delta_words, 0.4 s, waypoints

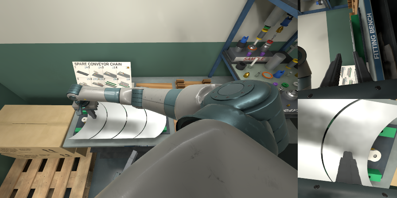R -364 762 399, 1 100 0, -100 1 -2, 0. L -79 777 168, 40 -3 91, 1 100 3, 30. Base. Head -43 54. Camera 852, 0 81 58, 100 0 0

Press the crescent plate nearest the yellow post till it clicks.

R left 16 down 31 near 1 tipleft 1 L right 1 tipaway 0 B500500500
